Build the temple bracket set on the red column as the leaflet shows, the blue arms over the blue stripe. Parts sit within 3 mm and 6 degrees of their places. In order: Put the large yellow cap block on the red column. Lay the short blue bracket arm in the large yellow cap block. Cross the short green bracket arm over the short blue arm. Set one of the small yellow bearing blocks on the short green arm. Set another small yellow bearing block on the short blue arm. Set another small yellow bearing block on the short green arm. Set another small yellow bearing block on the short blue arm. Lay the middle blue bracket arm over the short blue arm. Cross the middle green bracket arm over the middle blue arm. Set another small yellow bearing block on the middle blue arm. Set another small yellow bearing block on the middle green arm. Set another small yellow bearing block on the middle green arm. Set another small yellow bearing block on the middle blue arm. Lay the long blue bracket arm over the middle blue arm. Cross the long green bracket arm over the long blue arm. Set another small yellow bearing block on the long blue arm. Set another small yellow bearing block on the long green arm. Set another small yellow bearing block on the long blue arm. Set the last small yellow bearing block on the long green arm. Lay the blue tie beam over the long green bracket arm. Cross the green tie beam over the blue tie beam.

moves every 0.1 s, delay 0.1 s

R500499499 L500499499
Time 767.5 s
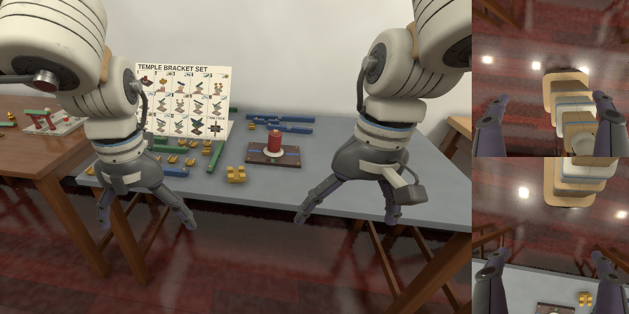C535 R545572311500600500400500501126t500426646i500574647e588492277 L462579314500600500600500500126t500575646i500426647e417496284 E500535

B501501498
B504505492
B508511483
B513517473
B517522465
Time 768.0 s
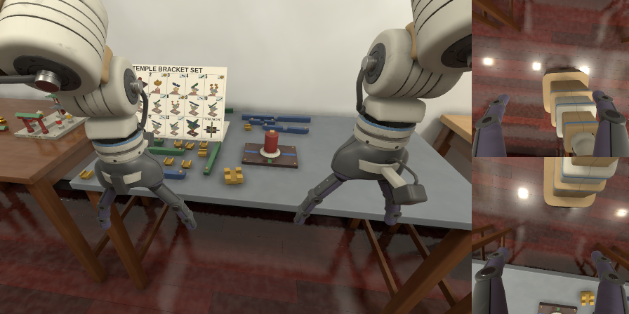C535 R545572312500600500400500501126t500426646i500574647e587492278 L462579315500600500600500500126t500575646i500426647e417496283 E500535

B521526457
B526531449
B529535443
B532539436
B535542430
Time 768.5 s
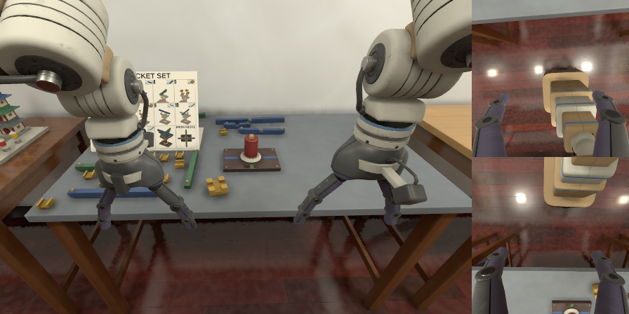C535 R545572312500600500400500501126t500426646i500574647e588492278 L462579315500600500600500500126t500575646i500426647e418497281 E500535

B538544426
B540547422
B543549417
B543550416
B544551414
